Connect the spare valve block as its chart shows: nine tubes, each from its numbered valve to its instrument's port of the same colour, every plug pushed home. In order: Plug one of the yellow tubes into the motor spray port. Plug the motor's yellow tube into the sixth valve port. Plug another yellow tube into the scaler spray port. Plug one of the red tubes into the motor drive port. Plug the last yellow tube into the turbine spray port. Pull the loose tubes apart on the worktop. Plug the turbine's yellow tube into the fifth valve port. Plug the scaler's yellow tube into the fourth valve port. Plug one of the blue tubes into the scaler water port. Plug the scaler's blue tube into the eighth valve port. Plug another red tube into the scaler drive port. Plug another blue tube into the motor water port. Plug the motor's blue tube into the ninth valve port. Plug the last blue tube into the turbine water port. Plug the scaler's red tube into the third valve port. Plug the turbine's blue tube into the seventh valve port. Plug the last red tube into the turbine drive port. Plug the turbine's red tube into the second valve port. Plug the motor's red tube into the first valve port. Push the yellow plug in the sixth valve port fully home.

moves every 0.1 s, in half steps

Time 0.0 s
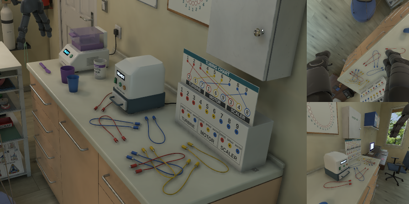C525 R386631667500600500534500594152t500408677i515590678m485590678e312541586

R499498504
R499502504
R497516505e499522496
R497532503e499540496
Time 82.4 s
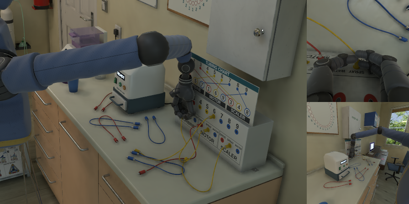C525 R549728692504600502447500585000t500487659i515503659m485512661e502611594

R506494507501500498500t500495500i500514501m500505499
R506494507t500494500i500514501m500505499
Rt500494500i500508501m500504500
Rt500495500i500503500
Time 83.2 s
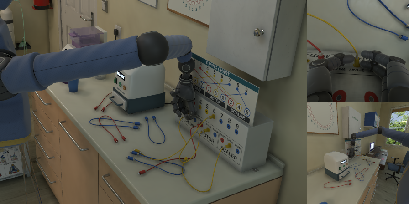C525 R550728693505600503448500585016t500479659i515517660m485517661e502611594

Rt500502500
R491492498
R491488498
R489480497t500501500
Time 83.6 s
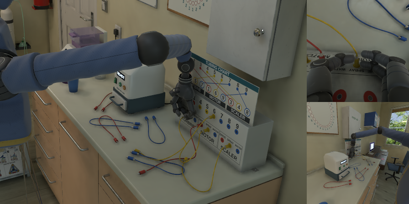C525 R549726692505600503447500585013t500481659i515517660m485517660e502611593

R486474494t500501500
R484462486500498500500t500495500i500505500m500506500
R480450474498494501500
R481440462498488501500i500505500e482464465
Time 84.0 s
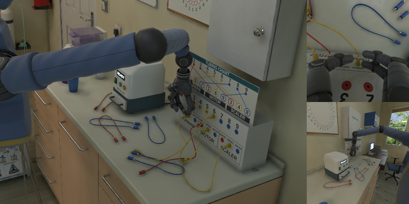C525 R545718687505600503445500583022t500477659i515521660m485521660e500607588

R484432450501484502500
R489430439499478502500
R493434427499472502500
R497446420498468501500e466454443
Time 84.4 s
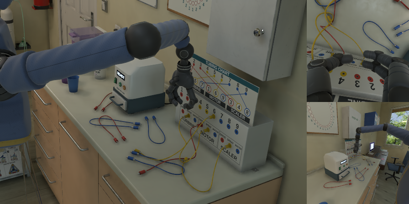C525 R544704673504600504430500572024t500476658i515523660m485522660e494598575

R498460409496466501500e459446443
R495476408496464501500e465468439
R494492404497462503500e471494431
R497506399497460503500e474506428
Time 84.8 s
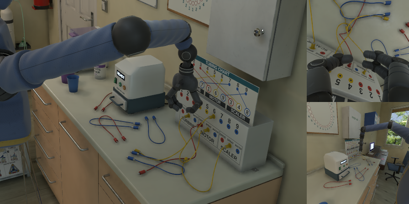C525 R544700651502600503413500549024t500476658i515523660m485522660e486591560

R497518399498462501500e475512432
R496526402498462501500
R496530404496462501500e481534432
R497534405496464499500
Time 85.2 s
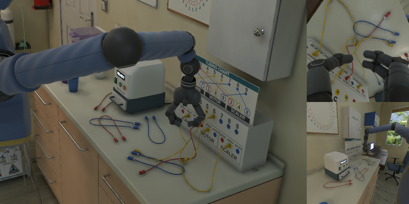C525 R544707629500600502402500522024t500476658i515523660m485522660e480594544

R495540408498464499500
R496536416498466499500
R496530431498474501500
R496522449498480501500
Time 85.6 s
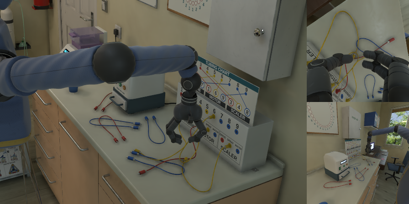C525 R543715612500600502400500499024t500476658i515523660m485522660e475601531

R497514468498486499500e492506486
R498504484e496500495
R496498495498498501500
hold
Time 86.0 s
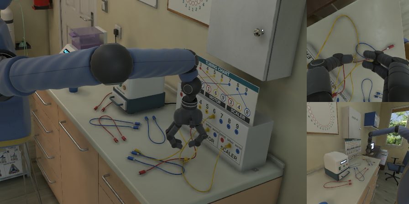C525 R543717608500600501400500494024t500476658i515523660m485522660e474601528

hold
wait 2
R497506503t500502500m500499500
R497518505499502498500t500504499i500498499m500497499
R497538505t500501500i500499500m500499500
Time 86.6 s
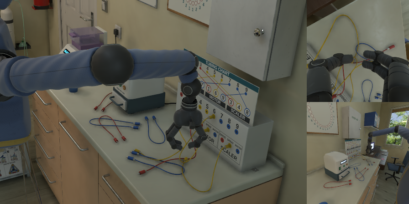C525 R544719608500600500400500495022t500478658i515523660m485522660e474602529

R497552505500504500500t500503499i500498499m500498499
R500560506500504500500t500505498i500496499m500496498e520552499
R500564506499504498500t500506497i500495498m500495498e520558497
R499564504499504498500t500499501i500498501m500499501
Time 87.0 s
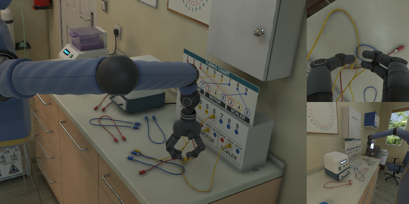C525 R544732609500600500400500497013t500483656i515519659m485518658e478611529

R497558505t500498501i500500501m500500501
R497546505500502500500t500496503i500501502m500502502
R497536503e510536497
R499524502t500499501e506540490
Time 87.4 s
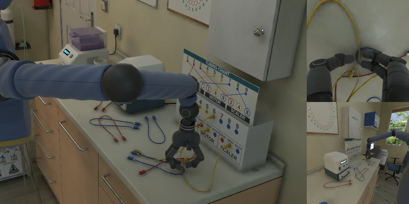C525 R544744610500600499400500499017t500480659i515519660m485519660e481618530

R496520499e504534491
R498512501
R498506501
R497500503
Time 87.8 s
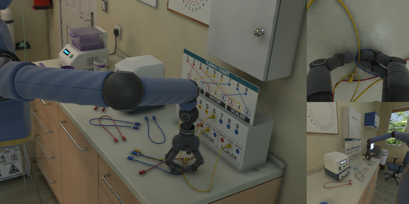C525 R544748610500600500400500499017t500479659i515519660m485519660e482622530

hold
hold
Rt500505500i500495500m500495500
hold
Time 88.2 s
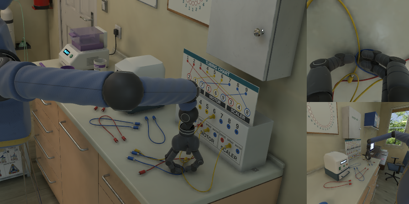C525 R544748610500600500400500499013t500482659i515517660m485517661e482622530

Rt500505500i500495500m500494500
Rt500504500i500495500m500494500
Ri500495500m500495500
Rt500504500i500494500m500494500
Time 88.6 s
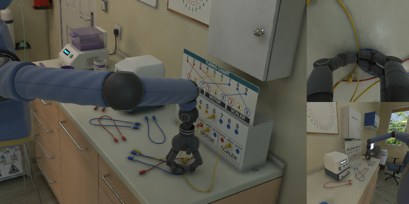C525 R544748610500600500400500499002t500486659i515511661m485510661e482622530

Rt500504500i500494500m500494500
Rt500505499i500494499m500494499
Rt500505499i500494499m500494499
R498498501t500503498i500498498m500497498
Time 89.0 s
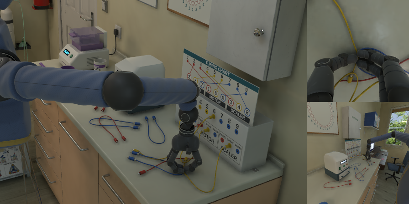C525 R544748610500600500400500499000t500488660i515507661m485507662e482622530

Rt500506496i500496497m500495496
Rt500509494i500494496m500492495
Ri500493496
Ri500494497
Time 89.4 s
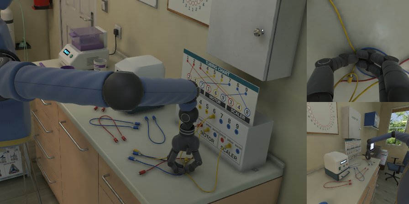C525 R544748610500600500400500499000t500490659i515505659m485506660e482622530

hold
hold
hold
hold
hold
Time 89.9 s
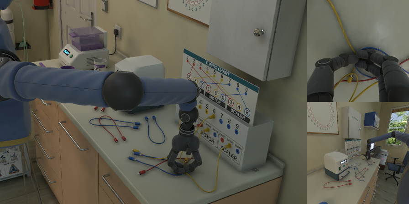C525 R544748610500600500400500499000t500490659i515505659m485505660e482622530

R496498495500502500500
R494498487
R491498475499502498500
R490498465499504498500
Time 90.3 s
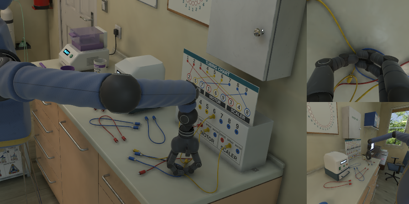C525 R543748606501600500400501500000t500490659i515505659m485505660e480623527

R491498461500504500500
R490498457500504500500
R490498457500504500500
R490498457500504500500
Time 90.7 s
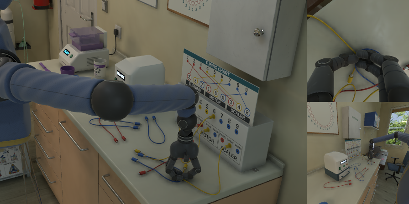C525 R542748596501600500400501504000t500490659i515505659m485505660e475625519

R488498458500504500500
R488498458500504500500
R489498459500504500500
R490498463500504500500
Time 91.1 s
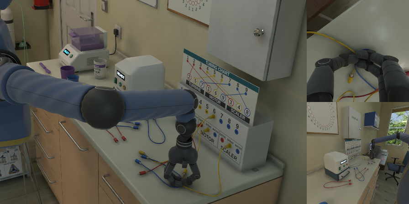C525 R540748587501600501400501507000t500490659i515505659m485505660e469627512

R493498473500504500500
R495498483
hold
R498498499
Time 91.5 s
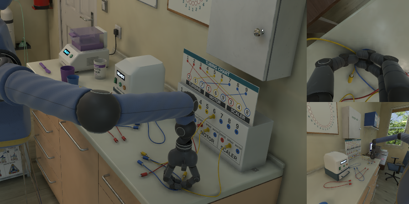C525 R539748584500600501400500508000t500490659i515505659m485505660e467629509

hold
hold
hold
hold
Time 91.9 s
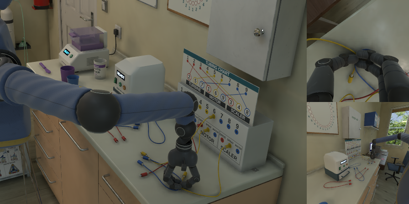C525 R539748583500600501400500508000t500490659i515505659m485505660e467629509

hold
hold
hold
R498496501t500506496i500496498m500495497
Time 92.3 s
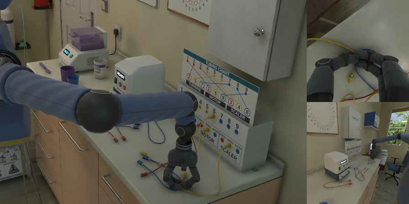C525 R539748583500600501400500508000t500490659i515505659m485505660e467629509

Rt500500498i500503500m500503499
Rt500491499i500513501m500513500
Rt500486500i500517501m500517500
Ri500517501m500515501
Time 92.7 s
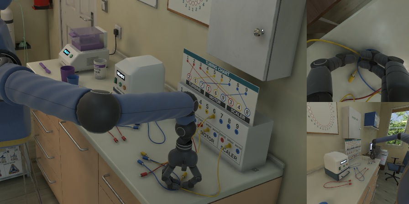C525 R539748583500600501400500508014t500480658i515517659m485517659e467629509

Ri500513501m500510501
R497498503i500509501m500506501
Ri500506501
R496496501
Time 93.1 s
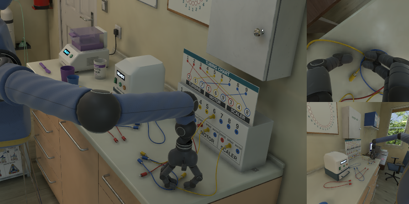C525 R539748584500600501400500508027t500476659i515526660m485524660e467629509

R496494501i500502501
R498486501i500501501
R499472502i500499501m500499500
R499460502i500496500m500498500
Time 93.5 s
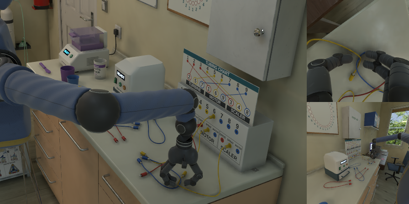C525 R539744584501600501400501508027t500476659i515527661m485524660e466628509

R497454503
R496454501i500496499
R499464502
R498478501498500501500
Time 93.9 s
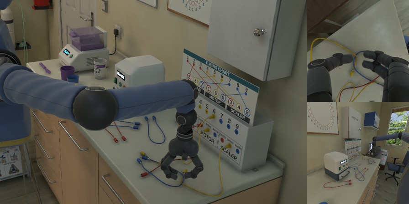C525 R539736584501600501400501508025t500476659i515523660m485523660e465626508

hold
R499496502
hold
hold
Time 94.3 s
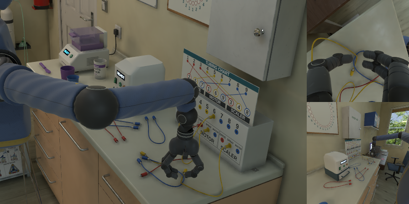C525 R539736584500600500400500508024t500476659i515523660m485523660e465625508

hold
hold
R496496501
hold
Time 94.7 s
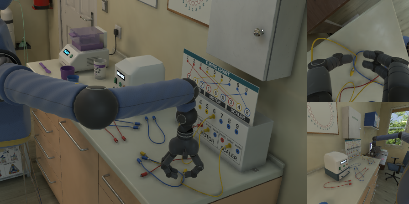C525 R539736584500600500400500508024t500476659i515523660m485523660e465625508

hold
hold
hold
hold
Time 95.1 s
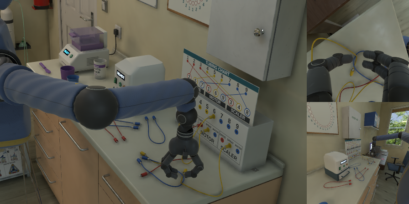C525 R539736584500600500400500508024t500476659i515523660m485523660e465625508

hold
R494492502
R491486507500498500500
R484482519500492500500e504490507
